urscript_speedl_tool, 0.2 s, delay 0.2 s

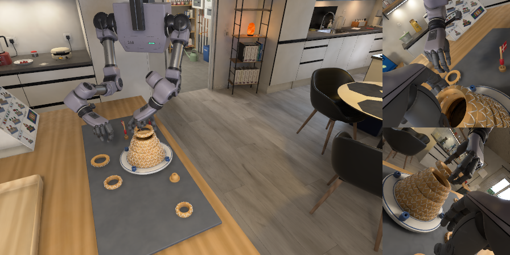R -395 604 871, 16 96 -24, 91 -24 -34, 30, tips 15 24 124, 22 69 126, 5 69 125, -11 40 66, -27 37 59. L -215 551 877, -4 100 4, 98 3 18, 85, tips 14 5 125, 25 -96 127, 5 -95 125, -12 -43 56, -28 -40 51. Base. Camera 1583, 0 53 85, 100 -1 0

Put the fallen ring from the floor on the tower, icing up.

speedl(in_tool([-0.072, -0.044, 0.037, 0.41, 0.27, 0.37]), a=5) # right
rq_move(174) # right
set_thumb([0.000, 0.000, 0.000]) # right
set_index([0.000, 0.000, 0.000]) # right
set_middle([0.000, 0.000, 0.000]) # right
set_ring([0.000, 0.000, 0.000]) # right
set_little([0.000, 0.000, 0.000]) # right
speedl(in_tool([0.000, 0.000, 0.000, 0.00, 0.00, 0.00]), a=5) # left
rq_move(68) # left
set_thumb([0.000, 0.000, 0.000]) # left
set_index([0.000, 0.000, 0.000]) # left
set_middle([0.000, 0.000, 0.000]) # left
set_ring([0.000, 0.000, 0.000]) # left
set_little([0.000, 0.000, 0.000]) # left
set_base([0.000, 0.000, 0.00])
